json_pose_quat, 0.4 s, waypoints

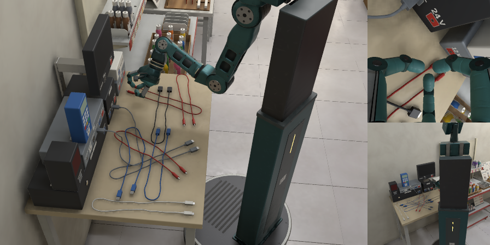R 491 175 69, 56 28 -78, 74 -60 31, 15, tips 0 -16 136, 14 8 136, -14 8 136. Base. Camera -583 1110 1220, 47 -55 -69, -75 -66 1
{"arm": {"position": [0.491, 0.175, 0.069], "rotation": [0.007, 0.832, 0.445, 0.330], "gripper": 0.015, "thumb": [0.000, -0.016, 0.136], "index": [0.014, 0.008, 0.136], "middle": [-0.014, 0.008, 0.136]}, "base": [0.000, 0.000, 0.000]}

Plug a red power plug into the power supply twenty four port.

{"arm": {"position": [0.524, 0.095, 0.047], "rotation": [0.030, 0.895, 0.379, 0.235], "gripper": 0.017, "thumb": [0.000, -0.017, 0.137], "index": [0.014, 0.009, 0.136], "middle": [-0.015, 0.008, 0.136]}}
